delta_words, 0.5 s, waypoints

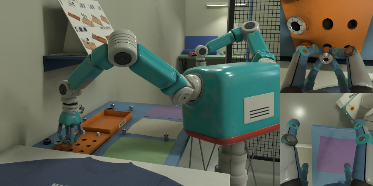R 357 346 1699, 0 100 0, -84 0 -54, 126, tips 0 -73 123, 72 0 123, 0 72 123, -72 0 123. L -280 432 1075, -8 100 1, 89 7 45, 20, tips 0 17 122, 17 0 122, 0 -17 122, -16 0 122. Base. Camera 488, 0 22 98, 100 1 0

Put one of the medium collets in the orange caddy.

R right 0 L right 1 down 12 tipaway 0 close 15t500491495i487502494m501512495r512502494 B500500500
